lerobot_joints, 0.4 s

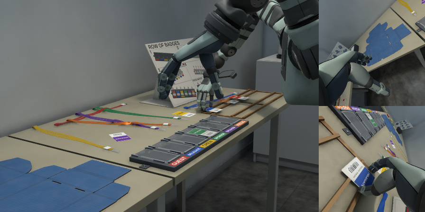R joints 143 56 -25 93 -18 -43 -109, 383 -439 21, 0 1 -100, 42 91 1, 50, tips 13 7 104, 20 70 105, 5 69 105, -8 34 56. L joints 154 2 -86 121 -71 -21 -35, 326 458 270, 0 0 -100, -100 0 0, 81, tips 13 10 103, 18 -89 104, 3 -90 105, -11 -90 102. Torso joints 666. Base. Camera 231 1182 427, 20 -95 -24, -98 -21 -2
{"right_j1.pos": 142.5, "right_j2.pos": 55.9, "right_j3.pos": -25.4, "right_j4.pos": 93.1, "right_j5.pos": -17.5, "right_j6.pos": -43.4, "right_j7.pos": -109.1, "right_grip.pos": 63, "right_thumb_x.pos": 12.7, "right_thumb_y.pos": 6.6, "right_thumb_z.pos": 104.4, "right_index_x.pos": 19.8, "right_index_y.pos": 70.2, "right_index_z.pos": 105.3, "right_middle_x.pos": 5.3, "right_middle_y.pos": 69.2, "right_middle_z.pos": 105.0, "right_ring_x.pos": -8.3, "right_ring_y.pos": 33.9, "right_ring_z.pos": 55.5, "left_j1.pos": 154.4, "left_j2.pos": 2.3, "left_j3.pos": -85.7, "left_j4.pos": 120.6, "left_j5.pos": -70.9, "left_j6.pos": -20.6, "left_j7.pos": -35.3, "left_grip.pos": 100, "left_thumb_x.pos": 12.6, "left_thumb_y.pos": 10.3, "left_thumb_z.pos": 103.3, "left_index_x.pos": 17.7, "left_index_y.pos": -89.0, "left_index_z.pos": 104.3, "left_middle_x.pos": 3.3, "left_middle_y.pos": -89.5, "left_middle_z.pos": 105.3, "left_ring_x.pos": -10.6, "left_ring_y.pos": -90.1, "left_ring_z.pos": 102.1, "t1.pos": 665.9, "forward.pos": 0.0, "left.pos": 0.0, "turn_left.pos": 0.0}

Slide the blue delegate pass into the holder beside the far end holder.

{"right_j1.pos": 141.6, "right_j2.pos": 56.7, "right_j3.pos": -24.8, "right_j4.pos": 92.4, "right_j5.pos": -17.6, "right_j6.pos": -43.6, "right_j7.pos": -109.2, "right_grip.pos": 37, "right_thumb_x.pos": 13.0, "right_thumb_y.pos": 19.6, "right_thumb_z.pos": 104.3, "right_index_x.pos": 19.9, "right_index_y.pos": 58.7, "right_index_z.pos": 105.3, "right_middle_x.pos": 5.3, "right_middle_y.pos": 61.1, "right_middle_z.pos": 105.0, "right_ring_x.pos": -8.3, "right_ring_y.pos": 33.9, "right_ring_z.pos": 55.6, "left_j1.pos": 154.4, "left_j2.pos": 2.1, "left_j3.pos": -85.6, "left_j4.pos": 120.5, "left_j5.pos": -70.9, "left_j6.pos": -20.7, "left_j7.pos": -35.0, "left_grip.pos": 100, "left_thumb_x.pos": 12.6, "left_thumb_y.pos": 10.3, "left_thumb_z.pos": 103.3, "left_index_x.pos": 17.7, "left_index_y.pos": -89.0, "left_index_z.pos": 104.3, "left_middle_x.pos": 3.3, "left_middle_y.pos": -89.5, "left_middle_z.pos": 105.3, "left_ring_x.pos": -10.6, "left_ring_y.pos": -90.1, "left_ring_z.pos": 102.1, "t1.pos": 665.3, "forward.pos": 0.0, "left.pos": 0.0, "turn_left.pos": 0.0}
